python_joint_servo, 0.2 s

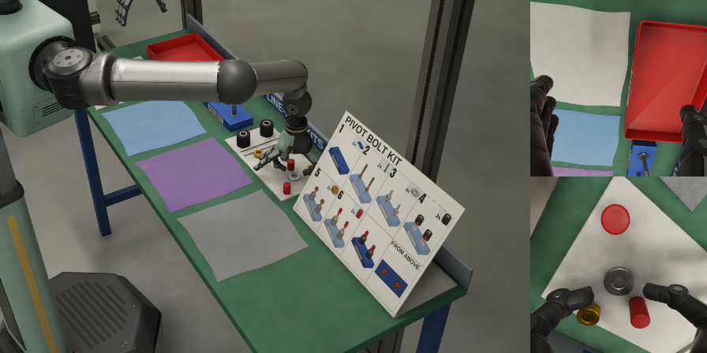R joints 99 54 -124 80 -64 9 -3, 555 -447 27, 0 0 -100, -49 87 0, 46, tips 0 -33 129, 23 103 129, 0 31 131, -23 103 129. L joints 121 36 -127 84 -76 27 -58, 597 301 221, -1 0 -100, 98 -20 -1, 126, tips 0 76 145, 23 -74 147, 0 -74 147, -23 -74 147. Torso joints 742. Base. Camera -494 -1448 1224, 52 56 -64, 73 -68 0
right.servo_j([1.725, 0.942, -2.167, 1.396, -1.115, 0.163, -0.051])
right.gripper.move(0.046)
right.move_thumb(0.000, -0.033, 0.129)
right.move_index(0.023, 0.103, 0.129)
right.move_middle(0.000, 0.031, 0.131)
right.move_ring(-0.023, 0.103, 0.129)
left.servo_j([2.118, 0.631, -2.214, 1.472, -1.319, 0.464, -1.016])
left.gripper.move(0.126)
left.move_thumb(0.000, 0.076, 0.145)
left.move_index(0.023, -0.074, 0.147)
left.move_middle(0.000, -0.074, 0.147)
left.move_ring(-0.023, -0.074, 0.147)
torso.move(0.742)
base.move(0.000, 0.000, 0.000)

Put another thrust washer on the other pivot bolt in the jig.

right.servo_j([1.684, 0.942, -2.138, 1.381, -1.106, 0.145, -0.060])
right.move_thumb(0.000, -0.034, 0.129)
right.move_ring(-0.023, 0.102, 0.130)
left.servo_j([2.116, 0.631, -2.214, 1.472, -1.317, 0.463, -1.016])
torso.move(0.743)
